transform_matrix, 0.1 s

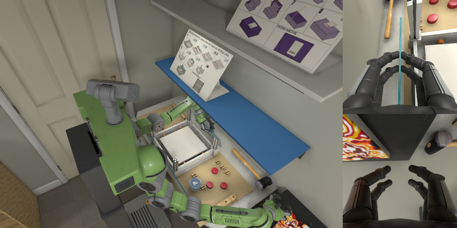R 642 -535 158, 87 0 -50, 0 100 0, 37, tips 18 -27 146, 18 27 146, -18 27 146, -18 -27 147. L 664 70 136, 21 -64 -74, -96 0 -27, 0, tips 18 7 146, 18 -6 146, -18 -6 146, -18 7 146. Base. Camera -67 -603 1240, 37 61 -70, 85 -52 0
right matrix: -0.500 -0.001 0.866 0.642 0.001 1.000 0.002 -0.535 -0.866 0.002 -0.500 0.158; gripper: 0.037; thumb: 0.018 -0.027 0.146; index: 0.018 0.027 0.146; middle: -0.018 0.027 0.146; ring: -0.018 -0.027 0.147
left matrix: -0.172 -0.963 0.207 0.664 -0.771 0.001 -0.637 0.070 0.614 -0.270 -0.742 0.136; gripper: 0.000; thumb: 0.018 0.007 0.146; index: 0.018 -0.006 0.146; middle: -0.018 -0.006 0.146; ring: -0.018 0.007 0.146
base: 0.000 0.000 0.000

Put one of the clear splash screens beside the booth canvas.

right matrix: -0.501 0.000 0.865 0.642 0.001 1.000 0.001 -0.535 -0.865 0.001 -0.501 0.158; middle: -0.018 0.026 0.146
left matrix: -0.236 -0.921 0.311 0.663 -0.771 -0.018 -0.637 0.060 0.592 -0.390 -0.705 0.147; thumb: 0.018 -0.018 0.130; index: 0.018 0.031 0.120; middle: -0.018 0.029 0.121; ring: -0.018 -0.030 0.120
